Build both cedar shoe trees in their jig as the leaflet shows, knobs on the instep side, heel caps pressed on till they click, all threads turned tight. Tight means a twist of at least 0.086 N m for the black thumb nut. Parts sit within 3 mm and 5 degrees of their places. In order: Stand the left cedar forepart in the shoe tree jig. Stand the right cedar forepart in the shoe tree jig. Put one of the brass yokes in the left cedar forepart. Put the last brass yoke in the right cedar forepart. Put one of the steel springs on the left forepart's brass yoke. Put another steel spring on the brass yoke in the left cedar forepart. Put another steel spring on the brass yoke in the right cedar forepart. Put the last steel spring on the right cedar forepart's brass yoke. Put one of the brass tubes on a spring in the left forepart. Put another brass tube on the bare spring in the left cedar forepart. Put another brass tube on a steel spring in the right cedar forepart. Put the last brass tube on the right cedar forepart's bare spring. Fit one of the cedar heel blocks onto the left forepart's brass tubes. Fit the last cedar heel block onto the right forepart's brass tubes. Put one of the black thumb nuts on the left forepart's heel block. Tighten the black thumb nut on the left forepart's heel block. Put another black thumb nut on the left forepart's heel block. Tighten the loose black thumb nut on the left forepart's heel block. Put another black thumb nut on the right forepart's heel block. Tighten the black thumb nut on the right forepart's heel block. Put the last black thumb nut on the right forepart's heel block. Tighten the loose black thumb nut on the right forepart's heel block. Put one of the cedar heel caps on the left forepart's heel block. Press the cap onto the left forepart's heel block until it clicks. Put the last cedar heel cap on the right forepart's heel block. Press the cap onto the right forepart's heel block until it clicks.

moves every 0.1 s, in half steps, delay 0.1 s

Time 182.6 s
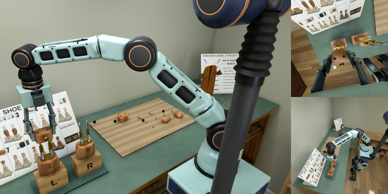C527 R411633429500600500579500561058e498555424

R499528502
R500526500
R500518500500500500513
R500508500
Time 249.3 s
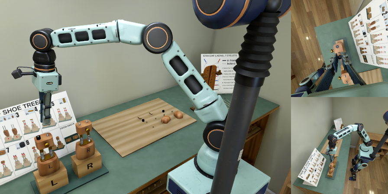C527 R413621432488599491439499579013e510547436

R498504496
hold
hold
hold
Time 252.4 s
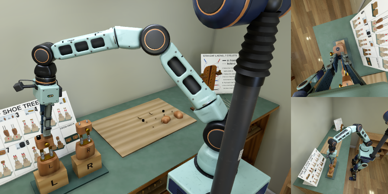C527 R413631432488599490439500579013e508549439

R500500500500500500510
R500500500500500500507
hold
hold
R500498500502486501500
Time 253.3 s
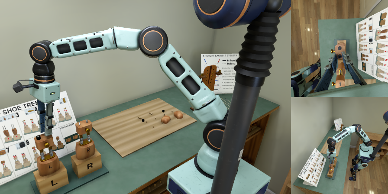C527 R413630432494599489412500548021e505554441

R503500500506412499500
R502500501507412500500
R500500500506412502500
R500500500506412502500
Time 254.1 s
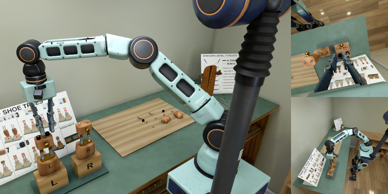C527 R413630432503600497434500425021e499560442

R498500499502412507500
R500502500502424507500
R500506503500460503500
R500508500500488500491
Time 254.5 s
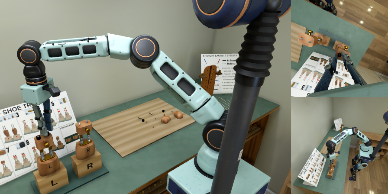C527 R413630432500600500483500402021e501560444

hold
R500502500
hold
hold
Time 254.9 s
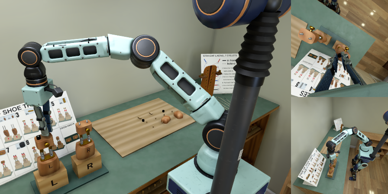C527 R413631432500600500488500401014e500560444

R500500500500500500497
R500500500500500500497
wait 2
R500500500500548500500
R500500500500594500500
R500500500500610500500
R500500500500612500500e501492488
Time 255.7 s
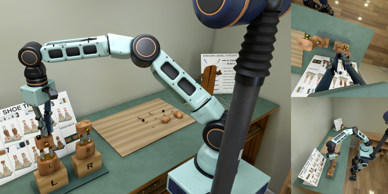C527 R413631432500600500446500416014e501558442

R500500500500612500500
R500502500498610499500
R500502500498610499500
R499502502501612498500
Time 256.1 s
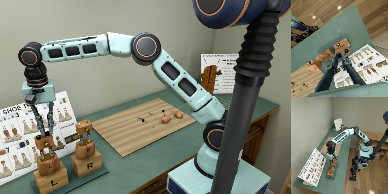C527 R413631432499600500403499475014e501557440

R500502500501612498500
R500502500500612500500
R502502501498610499500
R500502500498610499500
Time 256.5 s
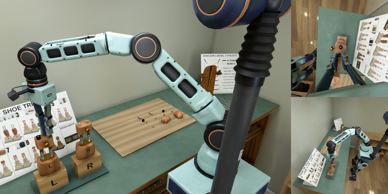C527 R413631432499600500417499556014e501555435

R499500502501612498500
R500500500501612498500
R500500500500612500500
R500500500500610500500
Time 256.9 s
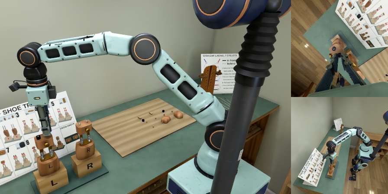C527 R413631432500600500497500600013e501553430

R500502500500612500500
R500502500500610500500
R499502502500610497500
R499502502500612497500
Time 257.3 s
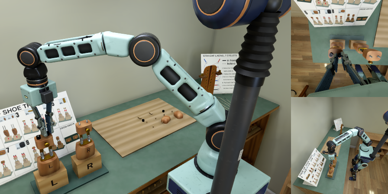C527 R413631432500600500573500569013e501553425

R500502500500612500500
R500502500500612500500
R500502503501612498500
R499502502501610498500
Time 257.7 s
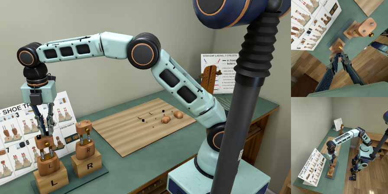C527 R413631432500600500600500491013e500552421

R500502500501612498500
R502502501500604500507
R500502500500564500500
R500500500500522500500
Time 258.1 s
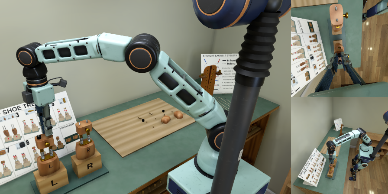C527 R413631432500600500564500424018e500552418

hold
R500498500500492500500
R500492500500452500500
R500488500500410500500
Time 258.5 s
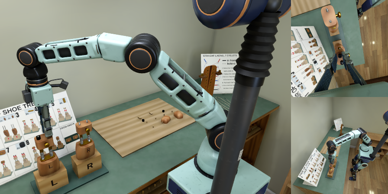C527 R413631432500600500566500425020e500552418

R500490500500392500500
R500496500500388503500
R498500499499388502500
R500500500500390500500
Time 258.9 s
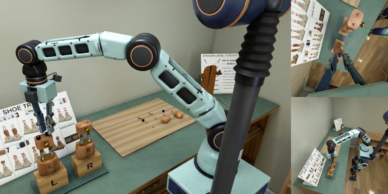C527 R413630432500600500599500486020e500552421

R499500502500388500500e503502527
R500500500499388502500
R500500500499390502500
R501500498502390501500
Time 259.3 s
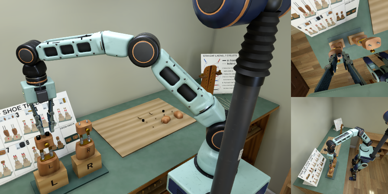C527 R413629432500600500569500572020e501552427

R500500500502388501500
R500500500500390500500
R500500500500390500500
R500500500500388500500
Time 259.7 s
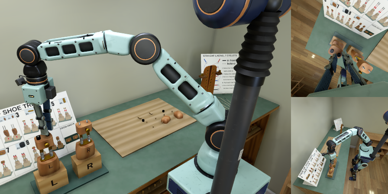C527 R413629432500600500503500600020e501553430

R500500500500388500500
R500500500500388500500
R500500500499388502500
R500500500499388502500
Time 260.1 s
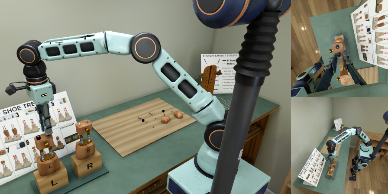C527 R413629432500600500420500560020e501554435

R500500500500388500500
R498500499500388500500
R500500500502390501500
R502500501500390503500
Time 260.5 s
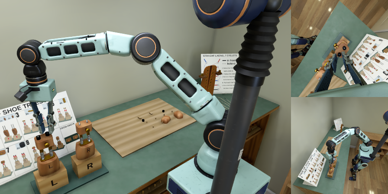C527 R413630432500600500402500479020e501556439

R500502500499390502500
R500506500500390500500
R498508499500390500500
R501508498500396500491
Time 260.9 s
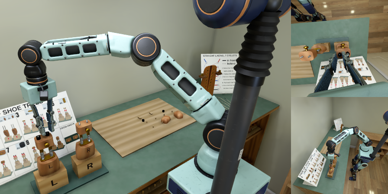C527 R413630432500600500451500413020e501559443

R502506501500438500500e500512517
R500504500500478500500
hold
hold
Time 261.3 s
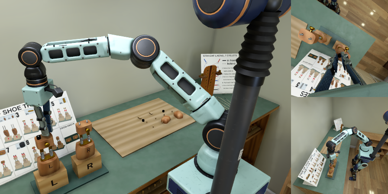C527 R413631432500600500488500401014e500561445

R500500500500502500497
hold
hold
R500500500500546500500
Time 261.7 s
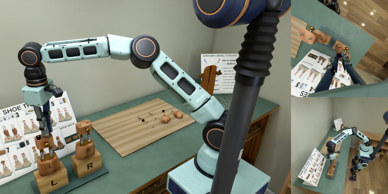C527 R413631432500600500487500401014e500561445

R500502500500594500500
R500502500500612500500
R500502500500612500500
R499502502500612500500
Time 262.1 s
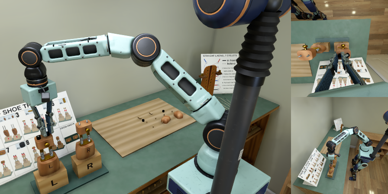C527 R413631432500600500422500437014e501558441

R500502500500612497500
R499502502500610497500
R499502502500610500500
R500502500500612500500
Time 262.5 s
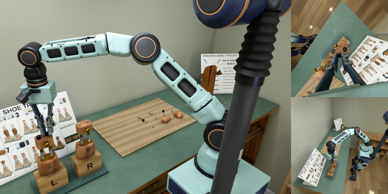C527 R413631432500600500401500516014e501555437

R502502501501612498500
R499502502501612498500
R499502502500612500500
R500502500498612499500
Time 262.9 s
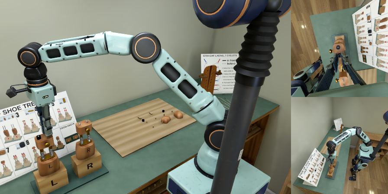C527 R413631432499600500448499585014e501553432

R500502500500610497500
R500502500501610498500
R500502500501610498500
R500502500500610500500e498498489
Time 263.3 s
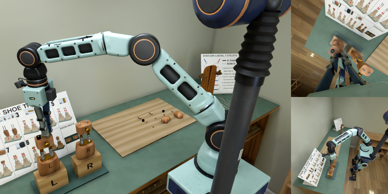C527 R413631432500600500528500596013e501553428

R499502502500612500500
R502502501498612499500
R500502500498610499500
R500502500501610498500
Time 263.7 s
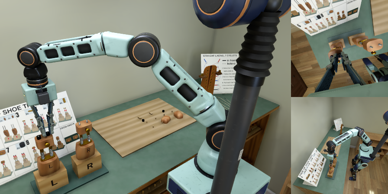C527 R413631432500600500590500543013e501552425

R498502499501612498500
R498502499500610500500
R499502502500614500500
R499502502501612498500
